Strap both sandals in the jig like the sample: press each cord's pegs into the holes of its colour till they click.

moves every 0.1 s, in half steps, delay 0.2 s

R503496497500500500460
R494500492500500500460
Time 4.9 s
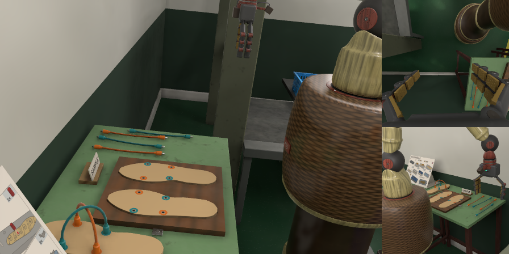C524 R555581606500600500500500400132e595436545

R482504484501500502460
R460516466
R435526444500500503460
R414534428500502503460
R402536422500502503460
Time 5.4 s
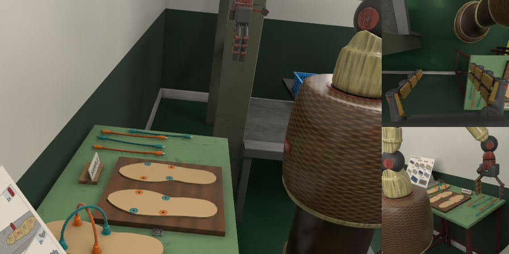C524 R549583602500600500500500400118e593436545

R398538418500502503460
R396538419499500506460
R398538418499500506460
R398538418499500506460
R397538416499502506460
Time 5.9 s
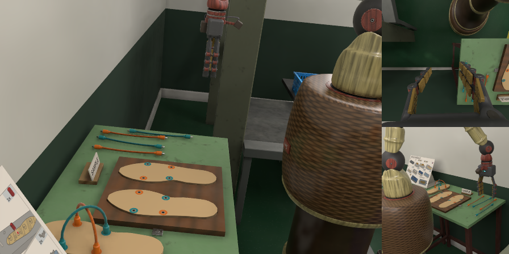C524 R523593583498600500499500400073e578442541

R395538417499502506467
R397540416
R397540416499500506500
R397540416
R396538419498502507500
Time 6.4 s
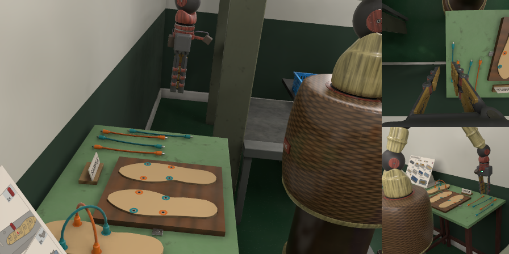C524 R497604563496600501498501400027e560451534

R396540419
R396540419499502506500
R398544418499500506500
R399546419499502506500
R402550422499502506500
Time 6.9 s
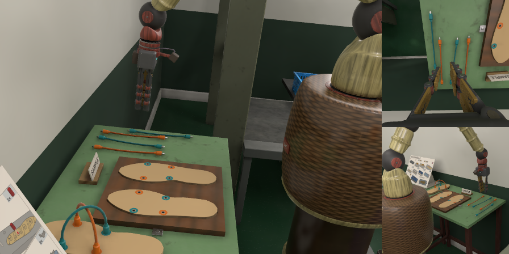C524 R470615543494600501496500400026e543465524

R404552425
R420554439499500506500
R441548455
R467536475499500506500
R487520490
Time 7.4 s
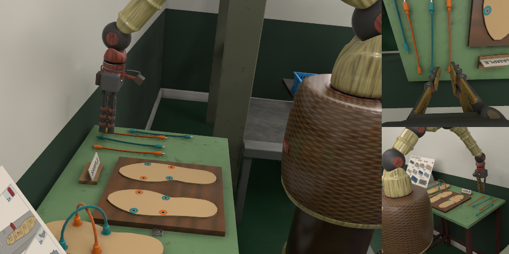C524 R447629525492600501496500400026e528483514

R499506498
R503500500
hold
hold
hold
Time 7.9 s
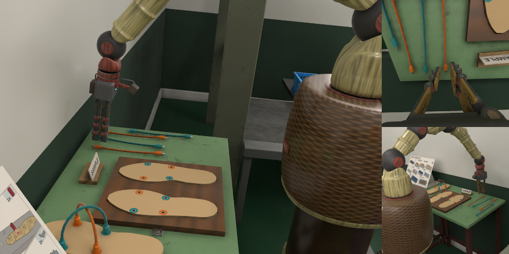C524 R444634522490599501495500400026e525489512

hold
R503494500
R504494502
hold
hold
hold
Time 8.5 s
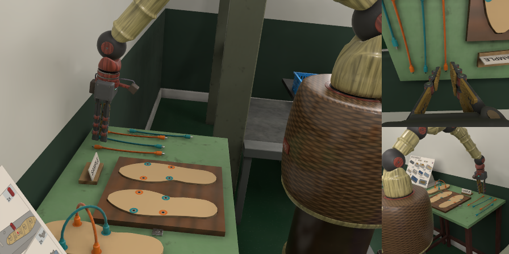C524 R444634523489599501496500400026e525489512

hold
R503500500
R504506499500502500500
R506508498
R506508498
R504508499
R506510498500502500500
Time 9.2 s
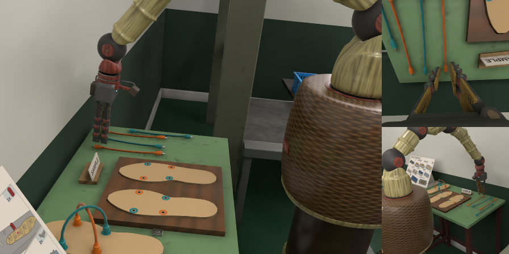C524 R444635522490599501495500400026e525490512

R504508499
R504506499
R503506500
R503506500
R502506499
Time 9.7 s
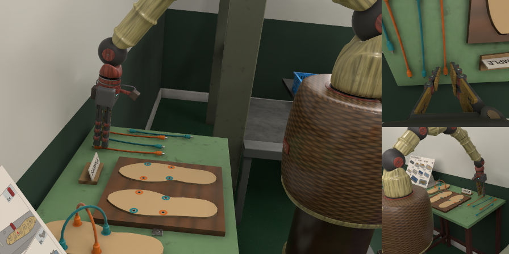C524 R445638522490599501494500400026e524492512

R502506499
R503506500
R501504502
R501504502
R502502499
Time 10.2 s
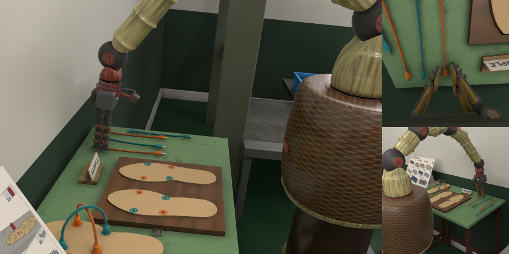C524 R445641522490599501494500400026e524494512

R503502500
R503500500
hold
hold
hold
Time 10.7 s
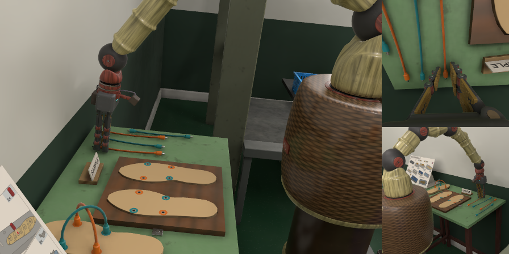C524 R445642522490599501494500400026e523495512

R502498499
R502502499
R503504500
R503502500
R503496500
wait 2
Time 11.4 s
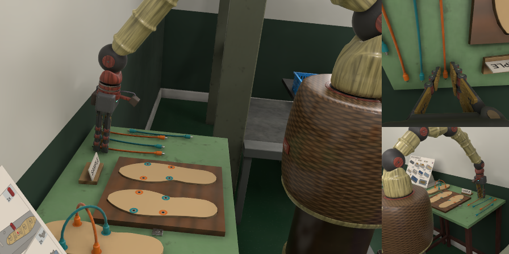C524 R445643522490599501494500400026e523496512

hold
hold
hold
R501494502
hold
R498496501
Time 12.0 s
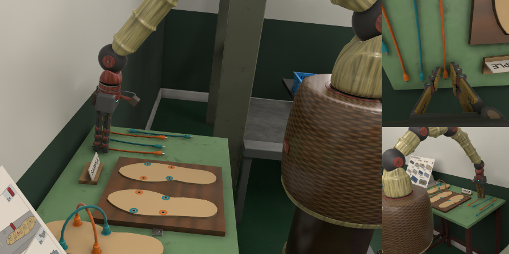C524 R445643522490599501494500400026e523495512

R498500501
hold
hold
R503498500500500500496
hold
R503498500500500500474
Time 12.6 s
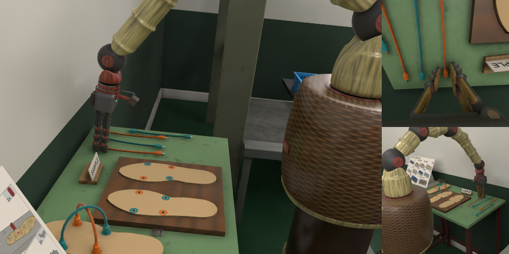C524 R444643522490599501494500400026e523496512

hold
hold
hold
hold
hold
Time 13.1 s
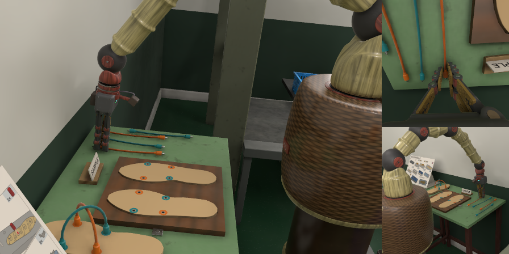C524 R444643522490599501494500400013e523496512

R502494499
R503480500
R503462500
R504428502502502499500
R507400502499502496500
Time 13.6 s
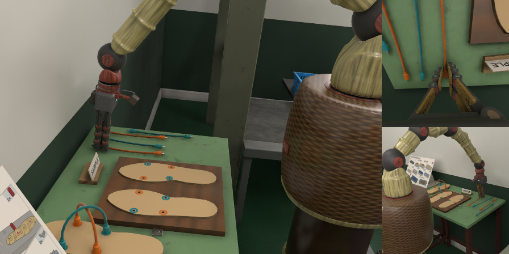C524 R444641522490599501494500400012e523495512

R512380506500504490500
R519380508497506484500
R528390506497512477500
R532406502497516471500
R540428496495522468500
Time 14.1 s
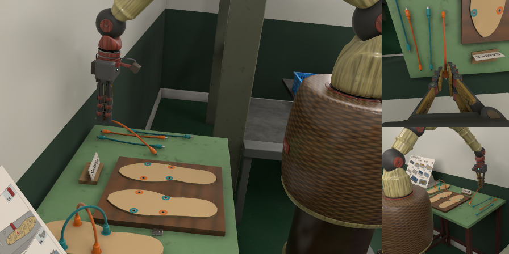C524 R447616523497600500490500400012e529479512

R543450486494528467500
R550476473491534466500
R550492460489536468500
R550506447489540470500
R547514437489544473500
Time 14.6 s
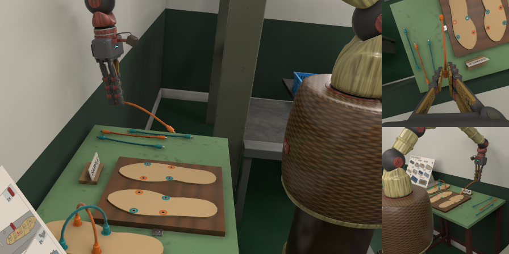C524 R457603519522597492468500405012e529475513

R544522427486544476500
R539526420482544478500
R536528417481542479500
R532528415478542479500
R529528415475540479500
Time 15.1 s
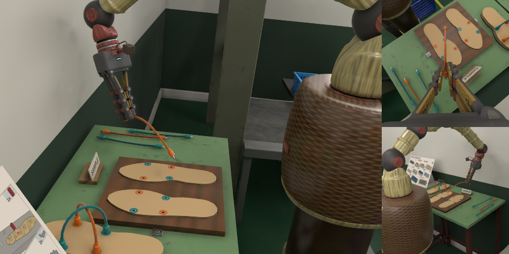C524 R467608502535589471436500423012e526481512

R528528413472538478500
R526528415470536478500
R528528416465534479500
R527530422460532479500
R525532426454530478500
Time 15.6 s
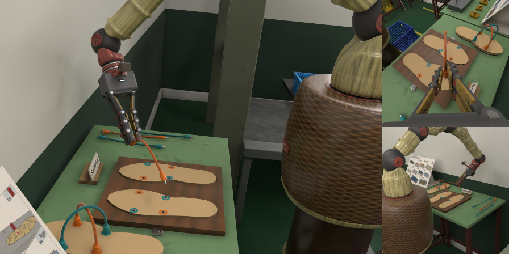C524 R473616481536573442415501448012e523490512

R523534436450526479500
R521536447449522482500
R518538462452516485500
R516540472460512488500
R510532484474506493500
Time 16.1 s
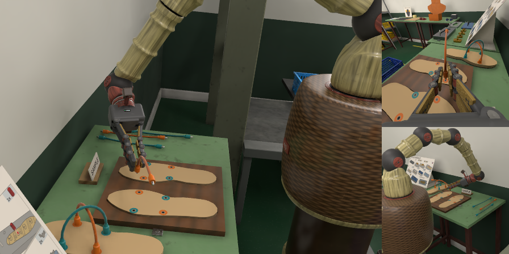C524 R478624464531538413406501467012e519510515

R507520492488504497500
hold
hold
R501496502500500500500
hold
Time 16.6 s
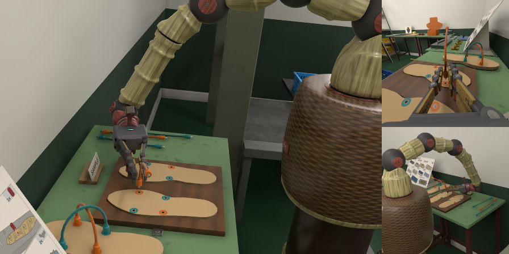C524 R480631461528522407404500471012e518527516

R503498500
hold
hold
hold
hold
R503500500
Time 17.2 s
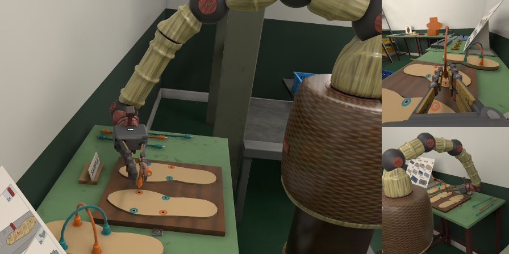C524 R480631461528522407404500471012e518527516

R503504500
R504508502
R503508503
R503508503
R503506500
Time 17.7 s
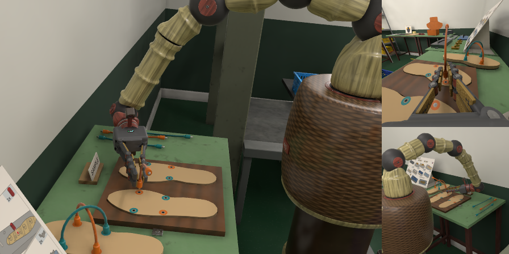C524 R480632461528522407404500471012e518529516

R503506500
R503506500
R503506503
R501504504
R501504504
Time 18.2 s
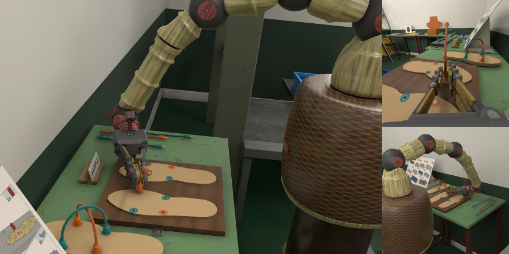C524 R480635462528522407404500471012e518531517

R502506506
R504508505
R505512503
R505514503
R507514502
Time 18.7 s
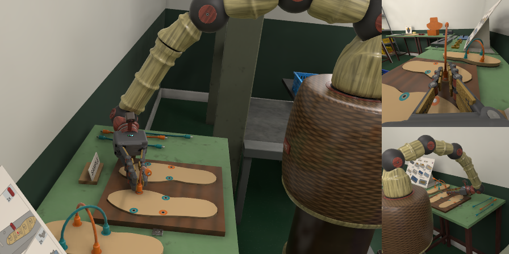C524 R480636462528521406404500471012e518534517

R508516504
R510518502
R510514502
hold
hold
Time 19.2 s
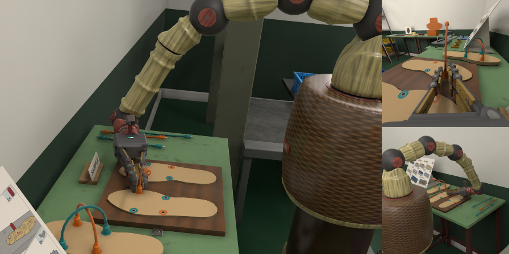C524 R480637462528519406404499471012e518536517

hold
hold
hold
R510512500
hold
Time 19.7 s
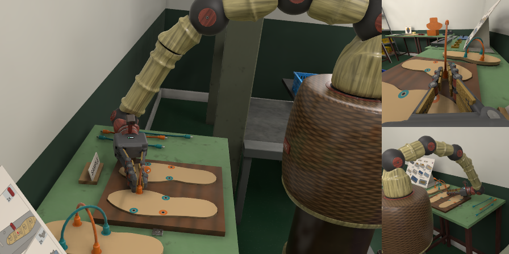C524 R480637462528520406404499472012e518536517

hold
hold
hold
hold
hold
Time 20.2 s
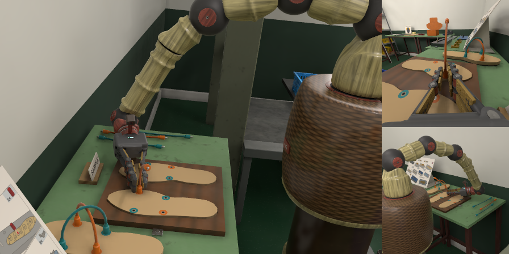C524 R480637462528520406404499472012e518536517

hold
hold
hold
hold
hold
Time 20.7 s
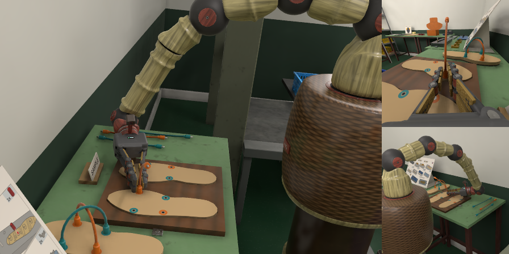C524 R480637462528520406404499472012e518536517

hold
hold
hold
hold
hold
